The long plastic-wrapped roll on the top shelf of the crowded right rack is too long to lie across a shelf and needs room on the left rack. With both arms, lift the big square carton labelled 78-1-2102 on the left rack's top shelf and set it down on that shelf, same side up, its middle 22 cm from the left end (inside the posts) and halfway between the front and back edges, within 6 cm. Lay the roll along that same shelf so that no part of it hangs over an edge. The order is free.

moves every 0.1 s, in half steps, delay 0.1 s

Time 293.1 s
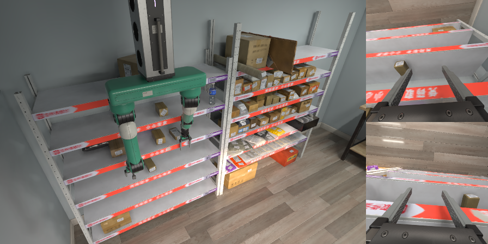C532 R499800616500600500410500456080e503695573 L392800539479588543410500456080e427708469

hold
B497504501
B488514504
B478526508
B471535510
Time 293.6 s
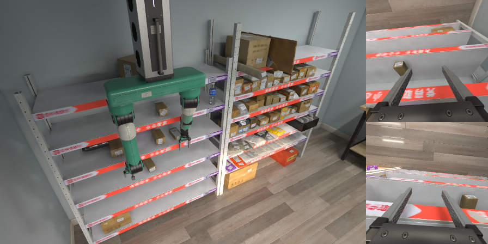C532 R496800612500600500411500455080e502695571 L390799535478588543411500455080e426708466

B469537510
B474531509
B483520506
hold
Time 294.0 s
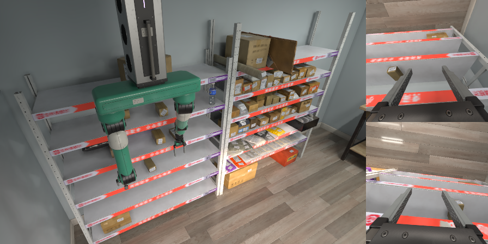C532 R486801595500600500412500452080e493695555 L382800515477588542412500453080e419708448

hold
hold
hold
hold
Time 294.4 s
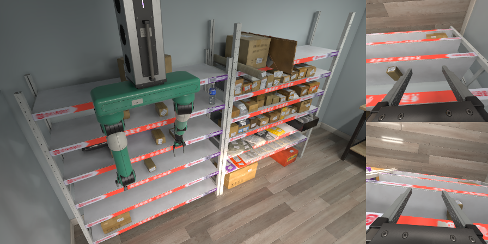C532 R485800595500600500412500452080e492695553 L381800515477588542412500452080e419708446

hold
R518500514506496496460 L496488506502504506460
R538498530512492490460 L492476512506508512460
R567496551522486482460 L488456518512514522460
R587490567530482476500 L484440522516518530460
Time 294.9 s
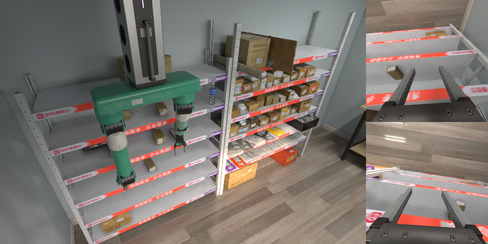C532 R489800598503600504413504450072e492696553 L381797516475586544411498455056e419708445

R607482581538478468460 L482422526518522538460
R619472587542476464460 L480410526520526544465
R623460589544474460464 L482402526523528548500
R623448587546474458500 L484396524523528548500
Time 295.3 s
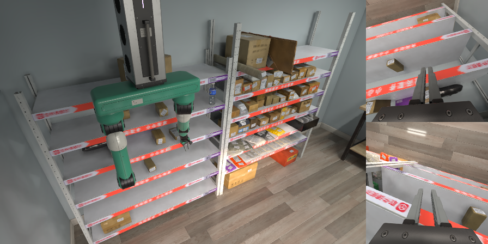C532 R506797610518595525423529443014e496698550 L378785520465574557408483465000e420706438

R617434583546474458500 L486392524523528548500
R611422579548474457500 L490390524523528548500
R605404573548476455500 L492388524521528550500
R599392567548476455500 L496384524521526550500
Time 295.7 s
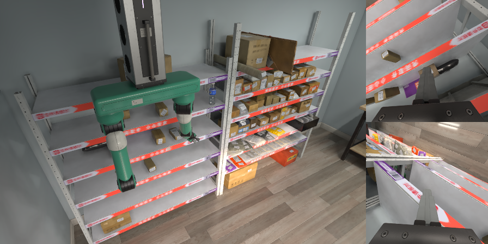C532 R525787624533580551442559444000e500701544 L376767524458556571410462477000e423703431

R591376561548478455500 L500382526521526550500
R583362555548478457500 L504380528523526550500
R575348547548478457500 L508378530523526550500
R566336539550480457500 L510376534523526552500
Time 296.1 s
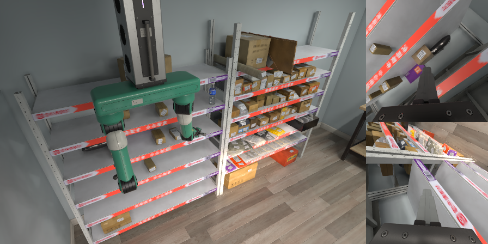C532 R540767634542554573466584457000e503705537 L376748528457535583421441484000e426700427

R558326531550480457500 L512376536523526552500
R548322523548480459500 L514376536523524552500
R538322516544480462500 L516378536521524550500
R530322510544482464500 L516380536521524548500
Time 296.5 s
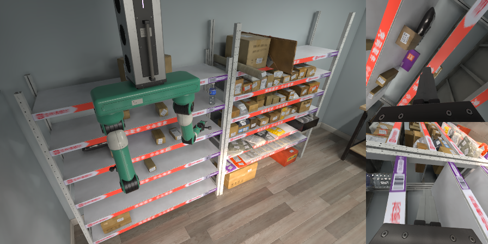C532 R550740639541524588491597478000e505707530 L379728534463512592439423485000e429699426

R522320506542480464500 L516380538521524548500
R516316502542480464500 L514378540521524548500
R508312496542478462500 L516376542521522550500
R500312492542476462500 L516374542523522550500
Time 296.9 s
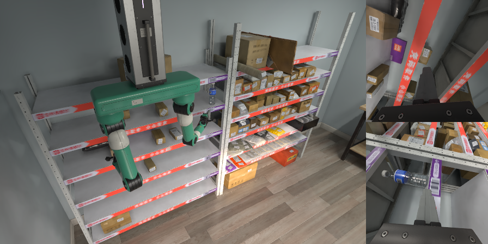C532 R553712640533495594513599501000e507707527 L382708540475492596459410482000e431701430

R490310488542472460500 L516374540523522550500
R480312486542472460500 L514376540521522552500
R472318482540470458500 L516378538519524552500
R464326482538468456500 L516380536519524552500
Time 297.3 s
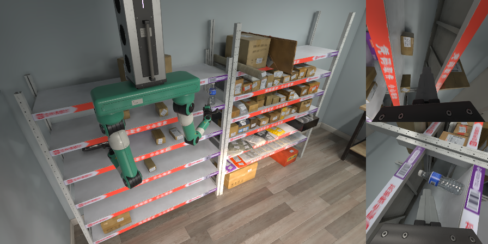C532 R552682639515469594532591525000e510707528 L384687547492475596483405474000e429705439

R458336480536466454500 L516382534517524552500
R450346481533466452500 L518384534515522552500
R446360483531466452500 L520386532513522554500
R442372485529466452500 L524390530511520554500
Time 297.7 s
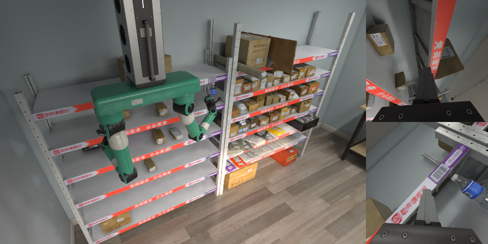C532 R545655636487451586547573549000e517703534 L387668553513467593507406465000e419709452

R440384487527466450500 L526394528507520554500
R438394491525464450500 L528396526505518556500
R436400495521464448500 L530400526503516556500
R434408501519464448500 L532402526501514558500
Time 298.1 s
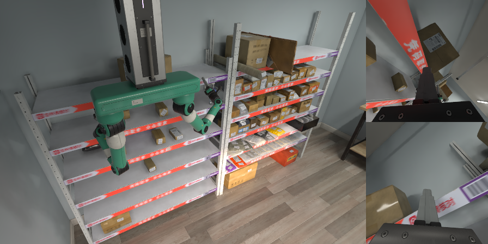C532 R535636634457447573554550568000e527695544 L392650557534470589532414459000e404710467

R430414507517466446500 L534406526501510558500
R426418515515466446500 L536406526499508558500
R418422521513466446500 L536408526499504558500
R410424527511466446500 L536406524499500558500
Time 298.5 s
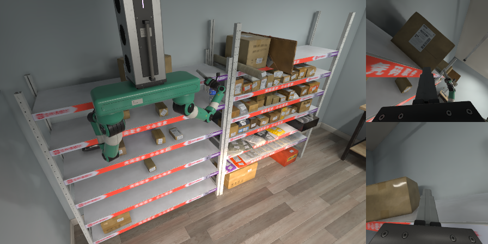C532 R523622636429459557550527582000e536679557 L398634561547483587555429456000e386701486

R398428531507466444500 L536404524499496558500
R386432533505466444500 L536400524499490558500
R378442527501468448500 L532402520501488552500
R380454519499472452500 L528408516500484546500
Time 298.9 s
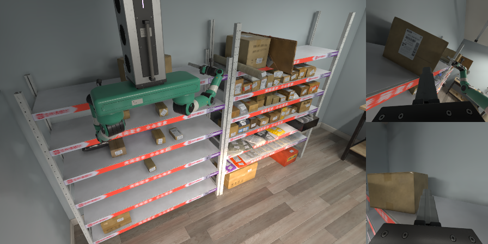C532 R506610642410482539539509592000e537654570 L404619566548500588577451458000e373681507

R396468511498478460500 L522424510500486536500
R418480505498484470500 L518440506500488528500
R448490501498490480500 L510462504500492518500
L506480502
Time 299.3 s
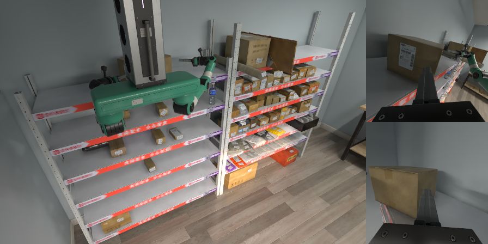C532 R489605644404502528528502596000e530631577 L407607567540509591588469464000e373660522

hold
hold
hold
hold
hold
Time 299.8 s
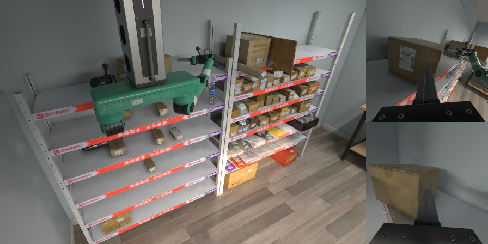C532 R487604644404506526526502596000e528627578 L408605567539510592589471465000e374655524

R500500502
hold
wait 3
B507499500
B521499500
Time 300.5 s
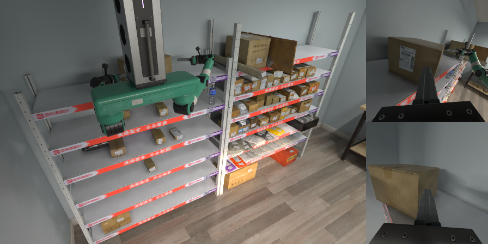C532 R487604644404505526526502596000e528626578 L408605567539510592589471465000e374656524

R500498502 B534499500
B537499500
B529499499
hold
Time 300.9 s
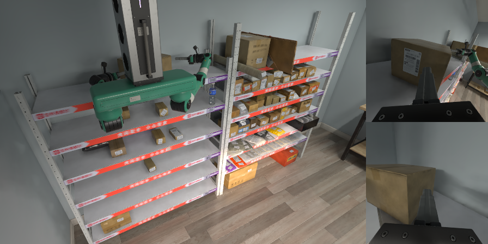C532 R482604655404505526526502596000e523626588 L403605578539510592589471465000e369656535

hold
hold
hold
hold
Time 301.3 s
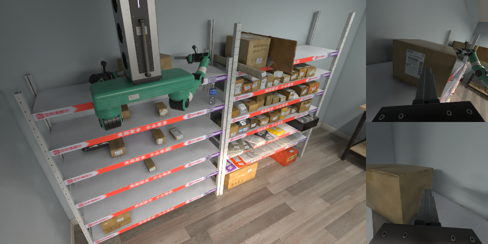C532 R481604657404505526527502596000e522626591 L401605581539510592589471465000e368656538

hold
R496500502 L498500504
R472500512 L490500528498496500500
R440500525498500498500 L481500556496494498500
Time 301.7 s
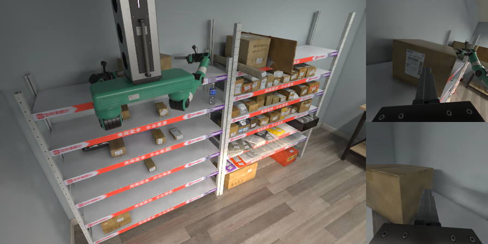C532 R481604657404505527527502596000e522626591 L401605581539510592589471465000e368656538

R406500535 L471500588492488496500
R386500537496500496500 L467502606490484496500
R386500529 L473502606490482496500
R398500515496500496500 L483502596490482496500
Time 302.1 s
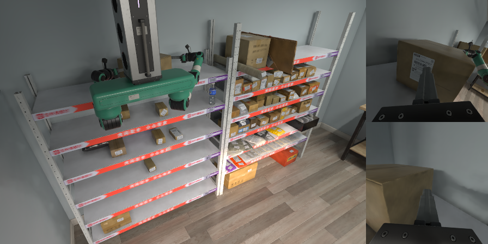C532 R466604663404507526526503596000e514623593 L397605595534513593590468472000e373656540

R424500497 L499502572492486498500
R450500485 L511500550
R474500482 L512500528
hold
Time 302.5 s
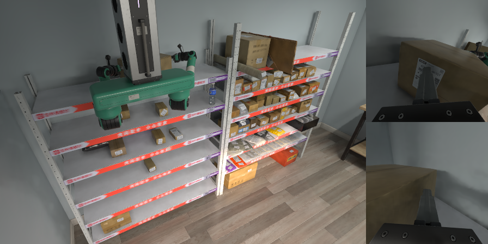C532 R454604663404509526527504596000e506628596 L397605607528517595592466479000e380654544

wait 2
L502500504
hold
R496502494 L504498506
R492502492 L508498510
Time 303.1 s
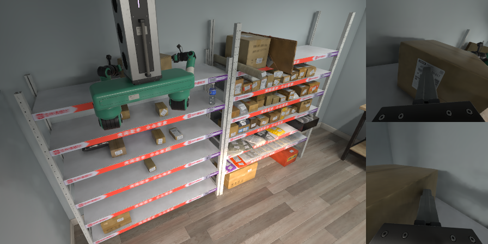C532 R453604662404509527527504596000e506631596 L397605607527517595592466480000e381653544

R490502488 L510498512
R488502488 L512498514
R488502486 L514498512
R486502486 L514498512
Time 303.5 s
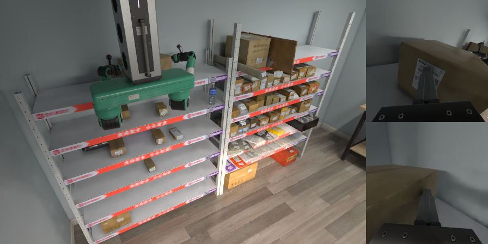C532 R453604662404509528529504596000e506633596 L397605608526518595592466481000e382653544

R486498486 L514498512502502498500
R486490486 L514490514
R486480486 L514480514
R486466486 L516466514
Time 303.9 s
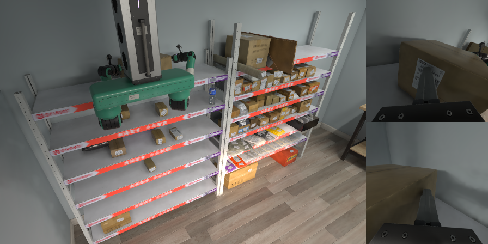C532 R453604662405509529530504595000e505634596 L397605608526518595592466481000e382653544

R484456486 L516456512
R482454486 L516458512
R482464486 L516466510
R482474486 L516476510
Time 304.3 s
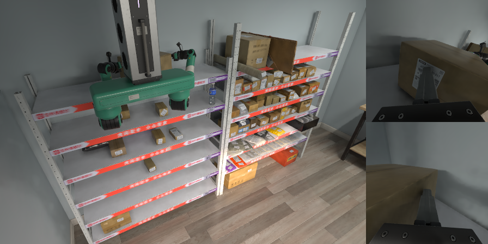C532 R454600662405510529530505595000e506628596 L398601608525519595592466482000e382648546

R482482486
hold
hold
hold
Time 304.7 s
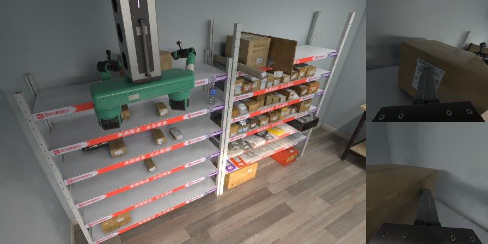C532 R454599662405510529530505595000e506626596 L398599608525519595592466482000e382646546

R468484480 L502488506504502500500
R452480475 L484484500502498500500
R428474465502490502500 L460478492502494502500
R408470459502488502500 L440474485500492502500
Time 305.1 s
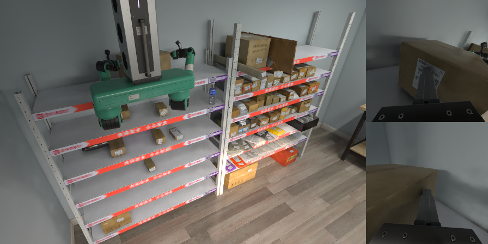C532 R451598661405510529530505595000e505627596 L395598607524520595593466484000e381645546

R387468449 L418470477500488504500
R371466441500488504500 L402468469498486504500
R361466435500488504500 L390468465498484504500
R355466434 L386468461498484506500
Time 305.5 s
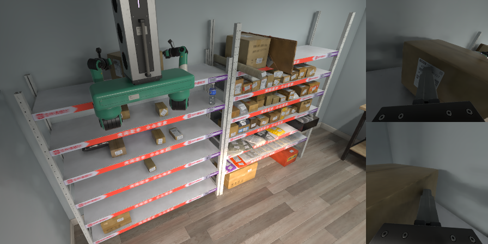C532 R436594656404511527528505596000e496630597 L379595602515523596595468493000e371640542

R355470434502488504500 L384472461498484506500
R355472434502488506500 L384474461498486506500
R355474432 L384476461498486504500
R355476430 L384480461498486504500
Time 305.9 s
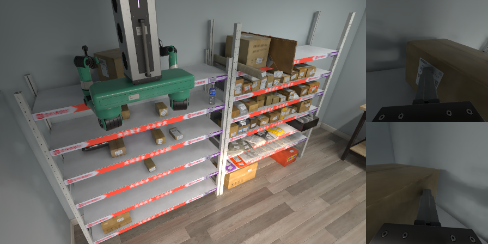C532 R415591648404510525526505596000e483632597 L358592594503527596596472504000e357634534

R355480430502490504500 L384482459498486504500
R357484430 L384486459498486504500
R357486430 L386486459498488504500
R357488428 L386490459498488504500
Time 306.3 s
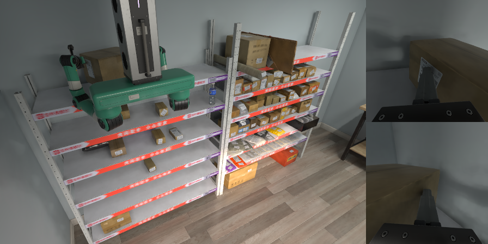C532 R394590640404510525525505597000e468633594 L336590586493530595596475515000e346631524

R357492428 L386492459500490504500
R357494428 L384496459500490504500
R359498426 L384498459500490504500
R359500426500494504500 L386500459500492504500
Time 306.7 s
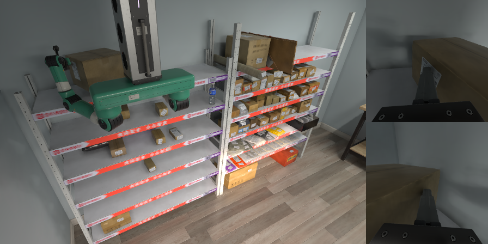C532 R373591632404510524525505597000e454632587 L315591578483533593594478525000e339628513

R361504425 L388502457500492504500
R361506425 L388506457500492504500
R363510425500496504500 L388508459500492504500
R365512425 L390512459500494504500
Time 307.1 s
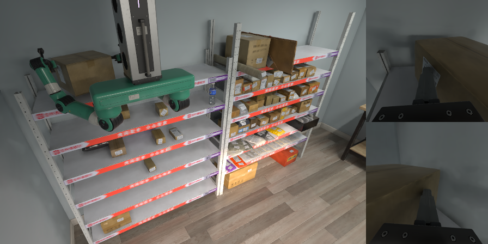C532 R352593623404510525525505597000e442631579 L294593570476535591593481532000e334625503

R373518427500496502500 L398514463500496504500
R385522431500496502500 L410520467500496504500
R405524441 L428520477
R423522449 L448520485502500502500
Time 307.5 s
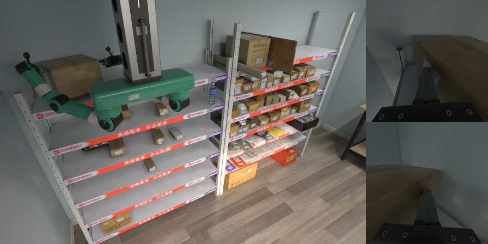C532 R334598615404510526527504596000e433626569 L275598562470536588591484538000e332620496

R450522463 L474518496
R470522470 L494520504
R482522478 L508520512
R488518482 L510516514
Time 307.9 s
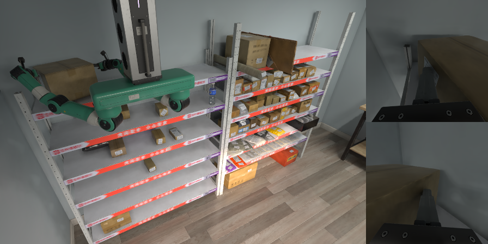C532 R327603612404510526527504596000e430625565 L269604559468536587590484540000e331620493

R496510490500496504500 L504506508
R504504500 L496502498
R516504512 L484502484
R528504524 L474502472
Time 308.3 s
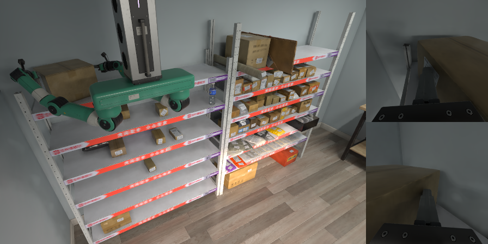C532 R327604612404508526526505596000e430629566 L268605559469535588591484538000e331622492

R526500526 L476498472
R516500516
hold
hold
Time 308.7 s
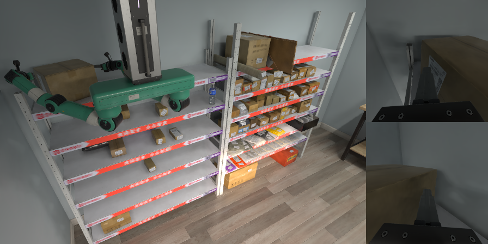C532 R331605615403508525525505597000e432631568 L265605555470535589591484537000e331617489

hold
hold
L500500500
hold
hold
R498500498
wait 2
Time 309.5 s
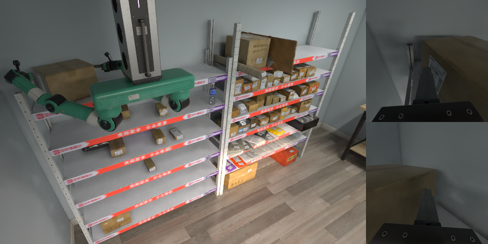C532 R331605615403508525525505597000e432631568 L265605555470535589591484537000e331617489

hold
hold
R518496512498500496540 L504496490
R538494528498502494540 L508490480498502502500
R567488547498504490540 L516486464498504502500
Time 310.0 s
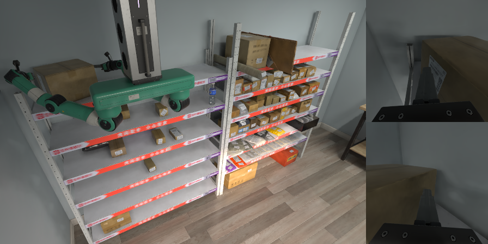C532 R332605616404509525525505597000e432631569 L265605554470535589591484537000e331617489

R591488559496506486540 L523482452498508502500
R615486571496506484540 L529482440498508502500
R631486577496508482540 L535484434498510502500
R641488578496510482538 L541488430500512502500
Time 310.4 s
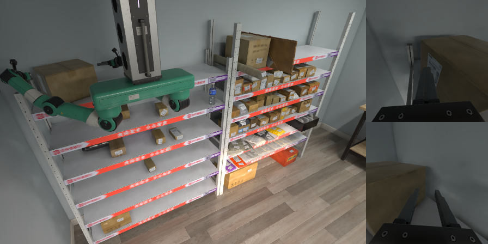C532 R347603625405517528529505596049e438631575 L268602546473535589593486534000e330618484

R647488576496512484500 L545492430500512502500
R651492574496514484500 L551498431502514502500
R655494572496516484500 L555504435502514502500
R657498568496516484500 L561510441504516504500
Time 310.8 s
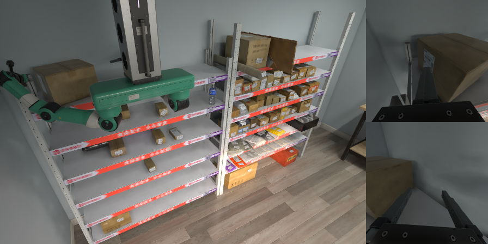C532 R371601638409526534536504593080e448631584 L276600535478535591595487528000e329623477

R657498564498518486500 L567514447504518504500
R659502560498518486500 L574520457504518502500
R659502558498518486500 L578524467504520502500
R661504554498518486500 L582528481504520502500
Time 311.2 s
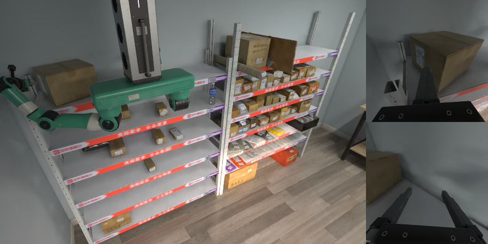C532 R397601648415533542545502589080e461630591 L286603526485532593597488520000e328631469

R663506552498518488500 L584530493504522502500
R665508546500520488500 L584532503504522500500
R664510544500520488500 L584532513504522500500
R664512540500520488500 L582530521502520500500
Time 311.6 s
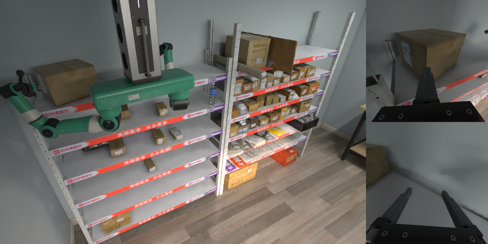C532 R424602656423539550555500584080e477629596 L300608524495530595599489509000e328641466

R666512536500520488500 L580530527502520500500
R666514530500520488500 L578528533502520500500
R668516526500522488500 L578528537502520500500
R668516522500522488500 L576526539502518500500
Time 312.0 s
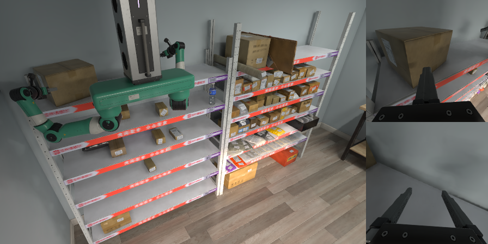C532 R452604661432544559563496577080e492629597 L313612529505529596599490498000e329649468

R668518518500522488500 L576526541500518500500
R668518514500522488500 L574526541500518500500
R668520508500522488500 L574524543500518500500
R668520504498522490500 L574522543502516502500
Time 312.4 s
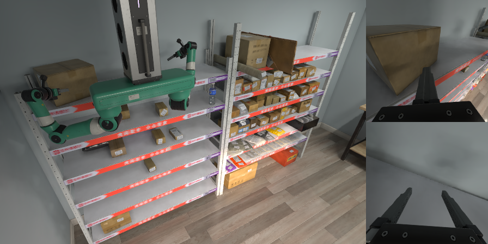C532 R480607663442548566572491569080e508629596 L325617535514528595599490488000e331656474

R668522498498522490500 L572522543502516502500
R670522494498524488500 L572522543500516500500
R670522488500524488500 L572522543500516500500
R670524482498524486500 L574522541500516500500
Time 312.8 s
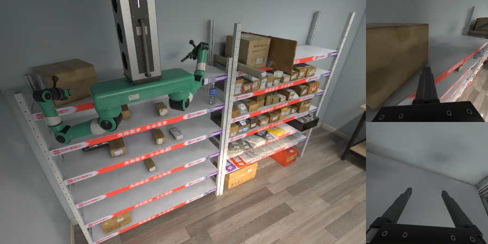C532 R508610663454552572580488559080e523629591 L338620542522528594598491480000e333661480

R668526478498524486500 L574522541502516500500
R668526472496524486500 L574524539502516500500
R664526468496526486500 L574524537502516500500
R652524464496524486500 L570522533502516500500
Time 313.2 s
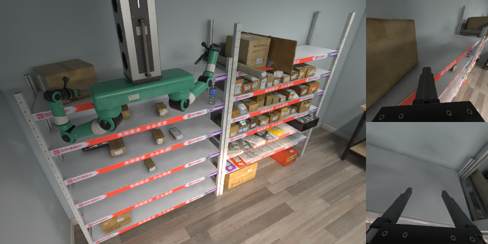C532 R535614659468555577586482548080e535628584 L350624549530527592595491471000e336665488

R636524465496522486500 L562520529502514500500
R608520469496518488500 L550516521500512500500
R580514475496514492500 L538512516500508500500
R546508486 L522508510
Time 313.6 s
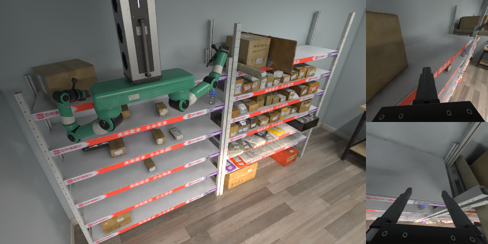C532 R557618653481559579589477539080e543628577 L360627553537526589593492464000e340670495

R522504494
hold
hold
hold
hold
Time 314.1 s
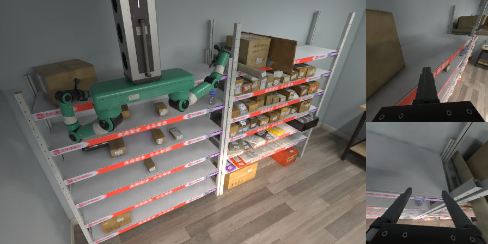C532 R561619651484560578590476537080e545627575 L362628554538526589593491463000e341671496

B497495501
B492485502
B487474504
L502500500 B483463505
B479455507
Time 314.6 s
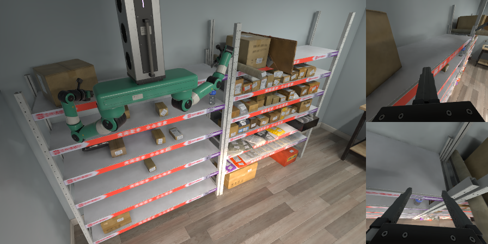C532 R566619652484560578590476537080e551627576 L368628554537526589593492464000e347671496

B475448508
B472443509
B471440509
B471439509
